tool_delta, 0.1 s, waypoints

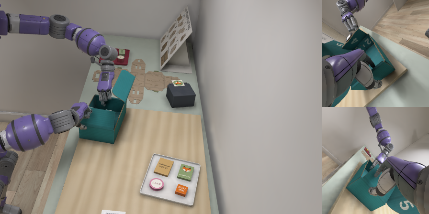R -213 911 1131, 34 85 39, 0 -42 91, 23, tips 15 19 124, 16 71 125, 6 44 74, -10 40 66. L -160 968 1366, 17 99 0, 15 -3 99, 25, tips 15 -19 124, 16 -75 125, 6 -43 73, -10 -41 66. Base. Camera 1038, 6 58 81, 99 -10 0

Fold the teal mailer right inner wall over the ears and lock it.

R496506517498504502502t500500500i499504501m500500500r500500499 L503500511501502500502t500499500i500500500m499496510r500500500 B500500500
